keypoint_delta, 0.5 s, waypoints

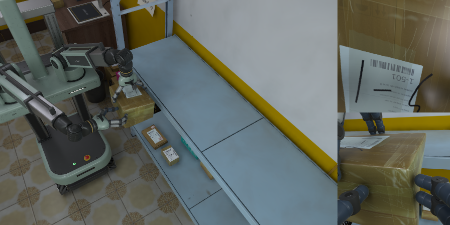R -218 1002 826, 71 25 66, 68 0 -73, 56, tips 0 -39 145, 12 33 146, -12 34 146. L -182 986 936, 0 100 0, -86 0 -51, 126, tips 0 85 139, 12 -88 137, -12 -87 137. Camera 1807, 1 77 64, 100 -2 0

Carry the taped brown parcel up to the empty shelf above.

R502444504513500486491500507t500508500i500498500m500496499 L498440498497499501499501497t500484507i500520509m500520508
